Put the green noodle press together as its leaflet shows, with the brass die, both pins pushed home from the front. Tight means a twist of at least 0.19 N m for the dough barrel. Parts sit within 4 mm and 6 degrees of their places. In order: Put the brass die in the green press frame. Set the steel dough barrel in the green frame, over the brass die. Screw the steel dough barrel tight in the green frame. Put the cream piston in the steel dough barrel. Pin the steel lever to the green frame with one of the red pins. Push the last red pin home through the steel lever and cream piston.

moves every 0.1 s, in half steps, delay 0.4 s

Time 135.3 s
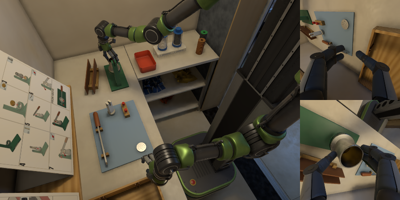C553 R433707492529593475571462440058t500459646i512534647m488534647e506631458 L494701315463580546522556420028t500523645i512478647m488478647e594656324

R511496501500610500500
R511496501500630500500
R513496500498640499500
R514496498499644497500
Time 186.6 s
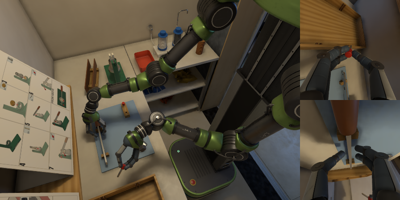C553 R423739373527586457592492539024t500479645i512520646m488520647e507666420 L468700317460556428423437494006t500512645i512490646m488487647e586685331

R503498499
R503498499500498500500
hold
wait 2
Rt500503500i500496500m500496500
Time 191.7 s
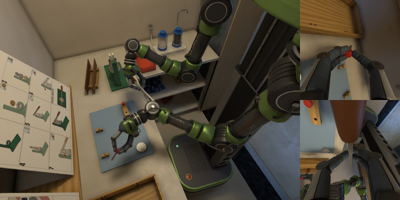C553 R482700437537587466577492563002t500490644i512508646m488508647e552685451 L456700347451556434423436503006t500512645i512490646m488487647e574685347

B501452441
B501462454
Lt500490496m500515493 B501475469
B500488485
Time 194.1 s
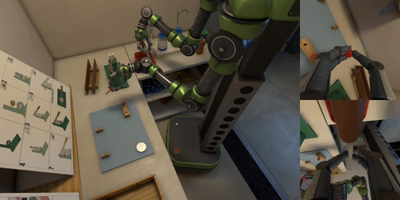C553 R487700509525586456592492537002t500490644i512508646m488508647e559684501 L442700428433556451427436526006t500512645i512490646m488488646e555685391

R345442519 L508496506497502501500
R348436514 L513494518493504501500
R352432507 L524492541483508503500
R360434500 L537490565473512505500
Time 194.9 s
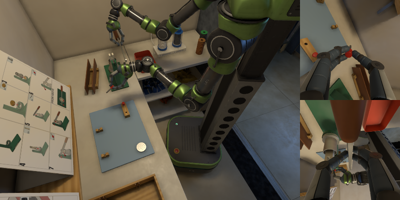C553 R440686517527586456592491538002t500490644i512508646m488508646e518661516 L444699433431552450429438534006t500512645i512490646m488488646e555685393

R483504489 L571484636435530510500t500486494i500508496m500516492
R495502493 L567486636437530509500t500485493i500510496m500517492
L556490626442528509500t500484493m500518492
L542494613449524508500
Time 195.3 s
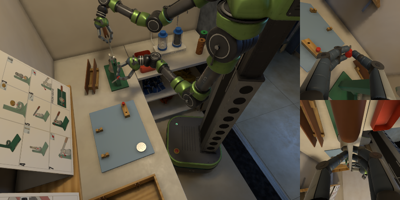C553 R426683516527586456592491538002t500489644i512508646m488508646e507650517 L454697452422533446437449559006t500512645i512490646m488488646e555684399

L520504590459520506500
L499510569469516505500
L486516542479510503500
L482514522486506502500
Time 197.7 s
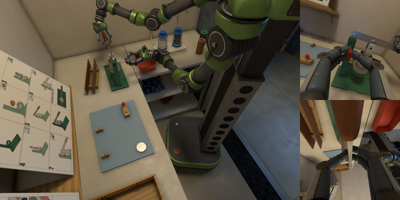C553 R425688515530585456590489541002t500489644i512508646m488508646e506648517 L461697483410502457458483589005t500512645i512491646m488488646e553679413

R505518498
R504520497
R504518497
R501512498
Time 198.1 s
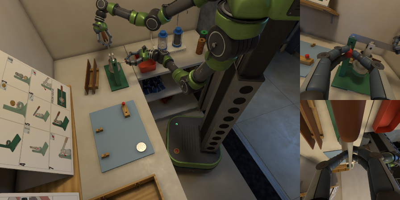C553 R425690515530585456590489541002t500489644i512508646m488508646e506649517 L461697483410502457458483589005t500512645i512491646m488488646e553679413

R501506498
hold
hold
R504496497
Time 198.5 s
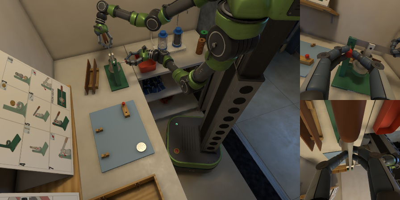C553 R425694515530585456590489541002t500489644i512508646m488508646e506649517 L461697483410502457458483589005t500512645i512491646m488488646e553679413

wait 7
L502496496
R504494497 L497496496
L494494495499500502500
L492492494498502504500
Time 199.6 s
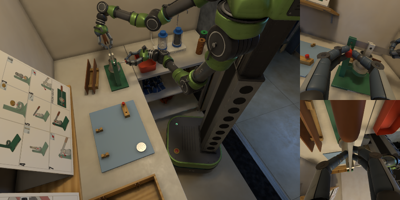C553 R425694515530585456590489541002t500489644i512508646m488508646e506649517 L461697483410502457458483589005t500512645i512491646m488488646e553679413

R504496497 L492490494
L490492493498502504500
L490494493
L488496492
L488496492
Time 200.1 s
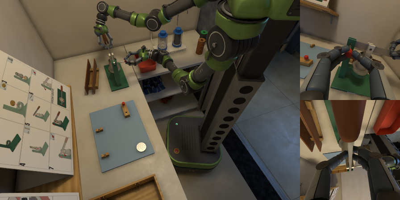C553 R425694515530585456591489541002t500489644i512508646m488508646e506649517 L459696482409501458458483589005t500512645i512491646m488488646e552679413

L487496491
L488498492
L488498492
L487498494
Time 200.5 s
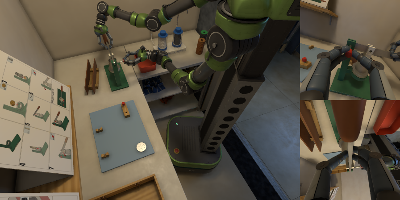C553 R425694515530585456591489541002t500489644i512508646m488508646e506649517 L457696481409499458459483590005t500512645i512491646m488488646e552679413

L487498494
L488498492
L488498492
L488498492
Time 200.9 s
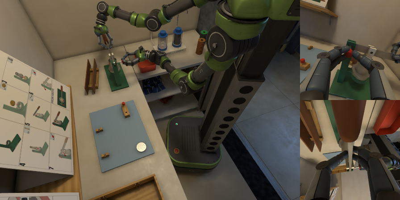C553 R425694515530585456591489541002t500489644i512508646m488508646e506649517 L455696481409499458459483590005t500512645i512491646m488488646e551679413

L488498492
L488498492
L488498492
L487498491
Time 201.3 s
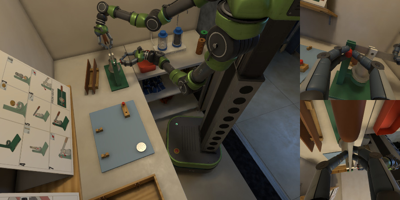C553 R425694515530585456591489541002t500489644i512508646m488508646e506649517 L453696480409499458459483590005t500512645i512491646m488488646e550679413

L487498491
L488498492
L490498493
L492498494
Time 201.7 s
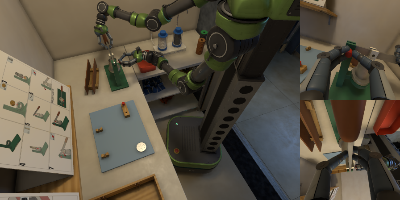C553 R425694515530585456591489541002t500489644i512508646m488508646e506649517 L450696479409499458459483590005t500512645i512491646m488488646e549679413

L494498495
hold
L497496496
hold
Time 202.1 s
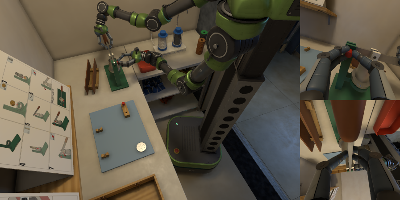C553 R425694515530585456591489541002t500489644i512508646m488508646e506649517 L448696478409499458459483590005t500512645i512491646m488488646e548679413

hold
hold
hold
hold
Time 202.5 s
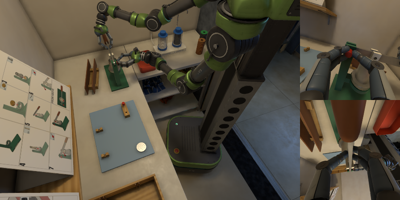C553 R425694515530585456591489541002t500489644i512508646m488508646e506649517 L447696478409499458459483590005t500512645i512491646m488488646e548679413

hold
Lt500491496i500505498m500509496
Lt500500501i500501500m500501500
Lt500502500i500498500m500499500
Lt500503500i500497500m500498500
Lt500504500i500496500m500497500
Lt500507500i500491500m500493500
Li500491500m500492500
Li500494500m500496500
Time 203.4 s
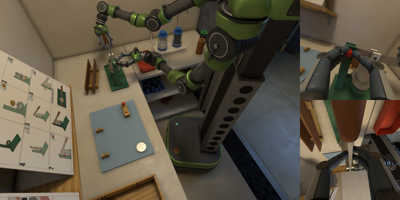C553 R425694515530585456591489541002t500489644i512508646m488508646e506649517 L447696478409499458459483590009t500514646i512489646m488486647e548679413

Lt500502500
hold
L509498500
L521498504
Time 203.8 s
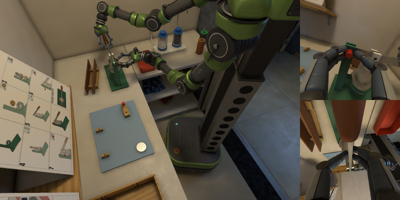C553 R425694515530585456590489541002t500489644i512508646m488508646e506649517 L447696478409499458459483590023t500520645i512481646m488479646e548679413

L536500509503498499500
L553500515506496496500
L563504509516490490500
Rt500522489m500477487 L567512491527482482500
L559522467540472473500
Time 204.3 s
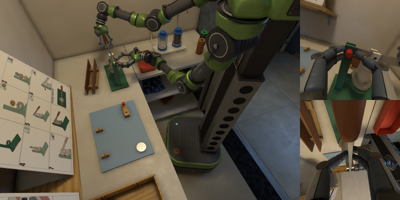C553 R425694515530585456591489541002t500489644i512508646m488508646e506649517 L449696478409499458459483590025t500521645i512480646m488479646e549679413

L545532442548466466500
L527538424554462462500
L513538415558460460500
L503538412558458460500
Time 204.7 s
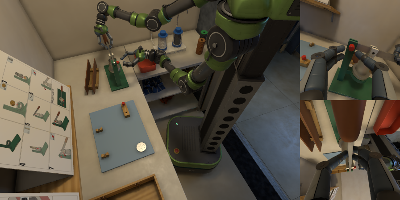C553 R425694515530585456591489541002t500489644i512508646m488508646e506649517 L458697479412509453453477585025t500521646i512480646m488479646e552679413

L497536411558458460500
L493534411558458460500
L489534410558458460500
L485534410558458460500
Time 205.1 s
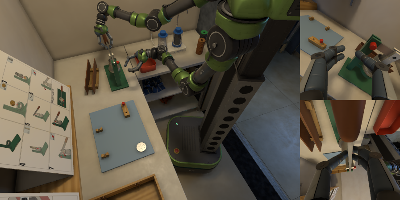C553 R425694515530585456591489541002t500489644i512508646m488508646e506649517 L462704468428541444431467565025t500521646i512480646m488479646e553681409

L483534409558458460500
L481534408558458460500
L478536404558460460500
L476536403558460460500
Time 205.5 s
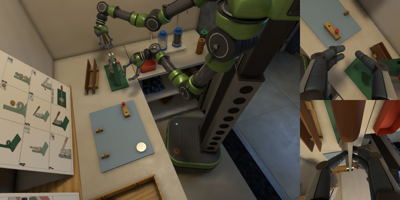C553 R425694515530585456591489541002t500489644i512508646m488508646e506649517 L461711454453572449412469536025t500521646i512480646m488479646e551682403

L476536405556462463500
L476536412550466467500
L478532422541472471500
L481526439531478478500
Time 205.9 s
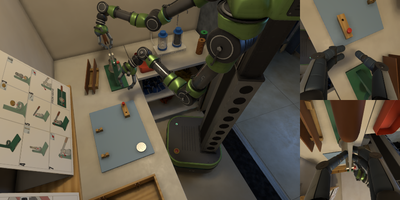C553 R425694515530585456591489541002t500489644i512508646m488508646e506649517 L458717440482593468402483507025t500521646i512480646m488479646e548683397

L486518457522484487500
L491512473513490491500
hold
L499502493503498499500
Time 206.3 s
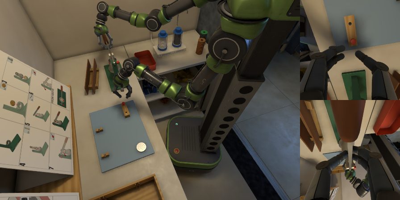C553 R425694515530585456591489541002t500489644i512508646m488508646e506649517 L455723427504600493401503486025t500521646i512480646m488479646e545683392

hold
hold
hold
L503506499
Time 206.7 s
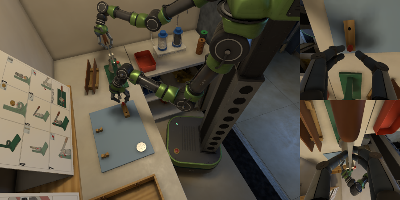C553 R425694515530585456591489541002t500489644i512508646m488508646e506649517 L453725423510600501402510481025t500521646i512480646m488479646e543683391

L503514499
L503528499
L503536499
L503536499
L503528499
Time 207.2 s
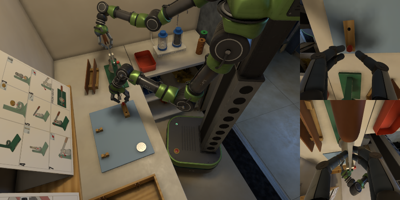C553 R425694515530585456591489541002t500489644i512508646m488508646e506649517 L453726423509600501402509481025t500521646i512480646m488479646e544683391

L503516499
hold
hold
hold
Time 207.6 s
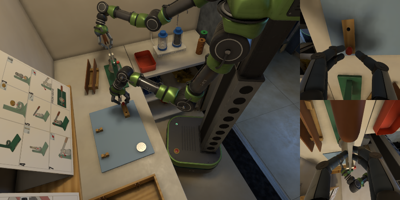C553 R425694515530585456591489541002t500489644i512508646m488508646e506649517 L453731423510600501402510481025t500521646i512480646m488479646e544683391

hold
Lt500495500i500504500m500505500
hold
Lt500495500
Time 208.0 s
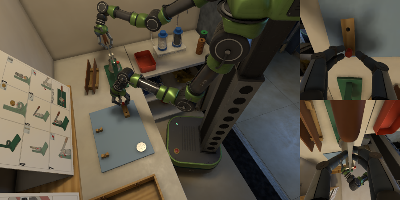C553 R425694515530585456591489541002t500489644i512508646m488508646e506649517 L453733423509600501402509481025t500521646i512480646m488479646e544683391

Lt500495500i500504500m500505500
Lt500495500m500505500
Lt500495500i500504500m500505500
Lt500499500i500504501m500500499
Li500504501m500500499
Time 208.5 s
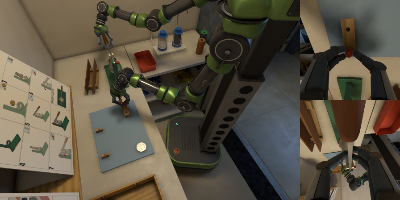C553 R425694515530585456591489541002t500489644i512508646m488508646e506649517 L453733423509600501402509481014t500516646i512484646m488484646e544683391

Li500502500
Lt500491497i500504498m500507499
Lt500485494i500508496m500511497
Lt500485493i500509496m500512496
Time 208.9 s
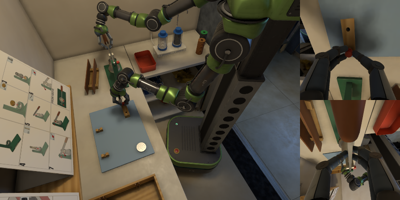C553 R425694515530585456591489541002t500489644i512508646m488508646e506649517 L453733423509600501402509481010t500514646i512488647m488485646e544683391

L503490499i500509496m500512495
L503476499t500487494m500513495
L503458499499502502500t500488495
L503440499496504503500
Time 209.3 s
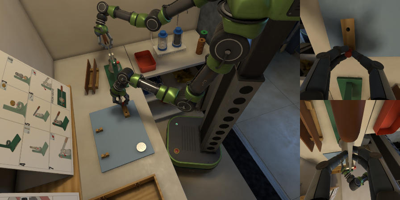C553 R425694515530585456591489541002t500489644i512508646m488508646e506649517 L453733423509600501402509481006t500511645i512489646m488486647e544683391

L511424505487510507500
L528414516475518514500
L549418540461528521500
L567432567449538526500t500487494i500509496m500514494
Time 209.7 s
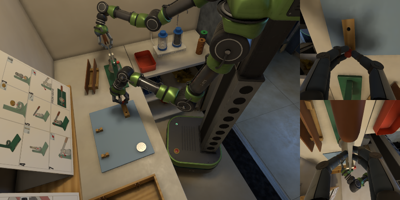C553 R425694515530585456591489541002t500489644i512508646m488508646e506649517 L453728423509600501402509482006t500511645i512489646m488486647e544683391

L573450596442544531500t500485493i500511495m500515494
L566468615438546534500t500483492i500512495m500517493
L554480625437548536500i500512495
L539486629437548536500
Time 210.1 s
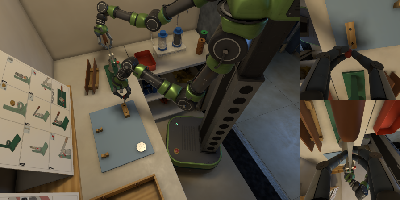C553 R425694515530585456590489541002t500489644i512508646m488508646e506649517 L458716428498599483400497494006t500511645i512489646m488486647e548683393

L526488631437548536500
L516488631437548536500
L507488631435548537500
L499486629437548538500
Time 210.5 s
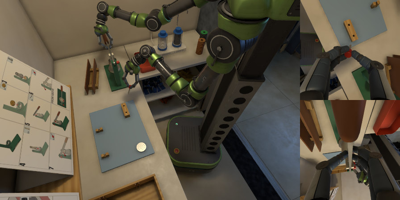C553 R425694515530585456591489541002t500489644i512508646m488508646e506649517 L467711446472585455405481524005t500510645i512490646m488486647e552683400

L490482629437550536500
L481478629437550536500
L471474626438548534500
L463470620441546533500
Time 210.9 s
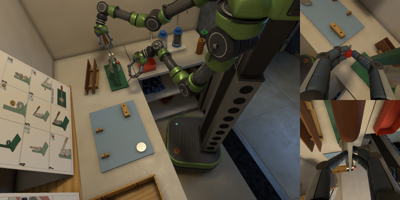C553 R425694515530585456591489541002t500489644i512508646m488508646e506649517 L467709467444557440419478555005t500510645i512490646m488486647e551679413

L457466604448540528500
L456464583457534523500
L460466558469526518500
L468470538479518512500m500518492
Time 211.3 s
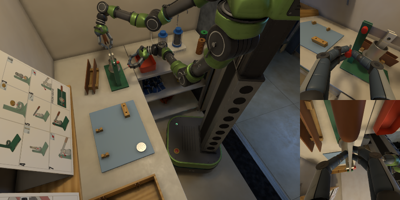C553 R425694515530585456591489541002t500489644i512508646m488508646e506649517 L463704487420523444441487579005t500510645i512490646m488486647e549673426

L479478521487510507500
L491486509494506504500
L497492501
hold
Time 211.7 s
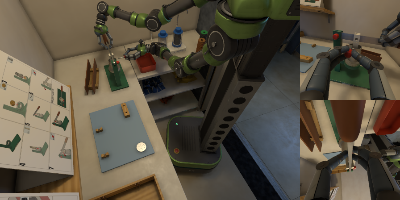C553 R425694515530585456591489541002t500489644i512508646m488508646e506649516 L456699499411502455455499589005t500510645i512490646m488486647e545667434

hold
hold
L500496496
L498496495
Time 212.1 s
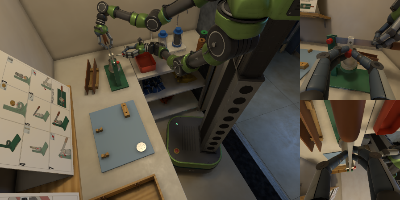C553 R425694515530585456591489541002t500489644i512508646m488508646e506649516 L454697501410500457457501590005t500511645i512490646m488486647e544666434

L496492494
L494490495501498498500
L492488494
L490490493
L491490491
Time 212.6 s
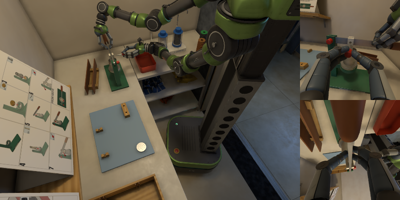C553 R425694515530585456591489541002t500489644i512508646m488508646e506649516 L454697501410500457457501590005t500511645i512490646m488486647e544667434

L491494491
L491496491
L488496492
L488496492
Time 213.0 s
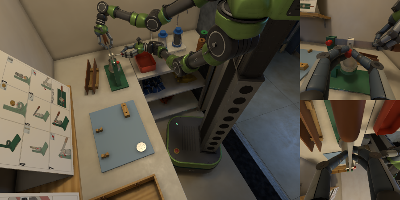C553 R425694515530585456591489541002t500489644i512508646m488508646e506649516 L452696500410501456456501590005t500511645i512490646m488486647e543667434

L488496492
L488498492
L488498492
L488496492
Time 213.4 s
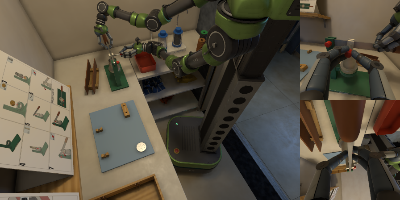C553 R425694515530585456591489541002t500489644i512508646m488508646e506649516 L450696499410501456456501590005t500511645i512490646m488486647e543667433

L488496492
L488496492
L488498492
L488498492
